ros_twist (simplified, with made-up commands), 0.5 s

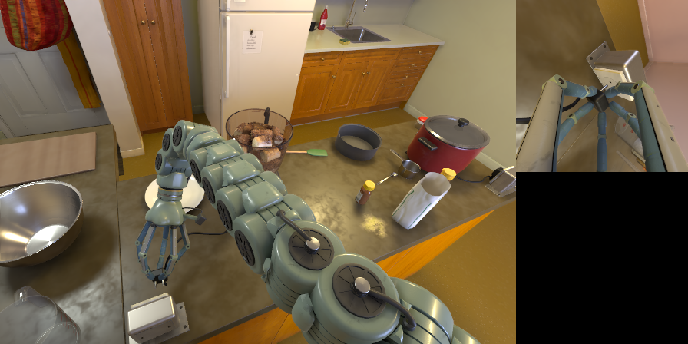R 486 -237 92, 6 64 -77, 86 35 36, 32, tips 0 -24 191, 17 -6 191, 11 15 191, -14 20 192, -20 -6 191. Camera 271 28 755, -2 -71 -70, -99 -7 10

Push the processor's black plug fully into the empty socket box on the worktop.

twist: {linear: {x: 0.034, y: 0.035, z: -0.020}, angular: {x: 0.06, y: -0.26, z: 0.25}}
gripper: {position: 0.017}
thumb: {thumb_x: 0.000, thumb_y: -0.002, thumb_z: 0.002}
index: {index_x: 0.003, index_y: -0.001, index_z: 0.002}
middle: {middle_x: 0.002, middle_y: 0.003, middle_z: 0.003}
ring: {ring_x: -0.002, ring_y: 0.003, ring_z: 0.002}
little: {little_x: -0.003, little_y: 0.000, little_z: 0.002}
